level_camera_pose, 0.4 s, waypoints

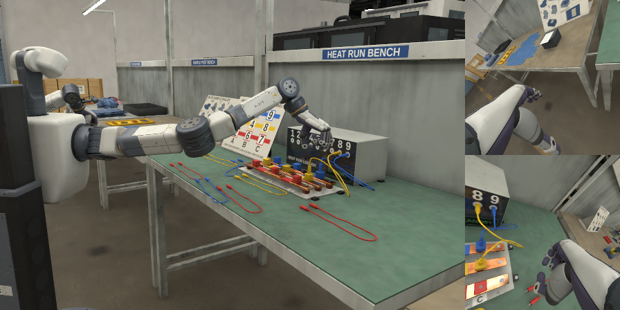R 270 264 1144, 1 100 1, 97 0 -23, 7, tips 18 31 106, 18 62 107, 7 44 74, -10 40 66, -21 39 60. L -680 308 1723, 0 100 0, -16 0 -99, 96, tips 15 12 123, 21 -106 124, 4 -106 125, -13 -107 122, -28 -104 102. Base. Camera 1252, 0 23 97, 100 0 0
R568566536501600501597500477007t500500500i500500500m500500500r500500500l500500500 L330577681500600500484500401096t500500500i500500500m500500500r500500500l500500500 B500500500

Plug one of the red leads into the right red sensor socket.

R560578518486598512596510526008t500500501
